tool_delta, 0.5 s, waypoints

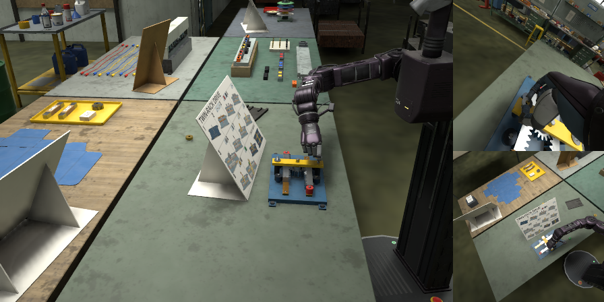R 286 653 1191, 22 97 -3, -14 0 -99, 9, tips 14 24 91, 15 52 92, 6 38 53, -8 36 47, -18 35 43. Base. Camera 739, -1 46 89, 100 2 0

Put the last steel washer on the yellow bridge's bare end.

R498500508500501500491t501505497i501493496m500499501r500500500l501499501 B500500500
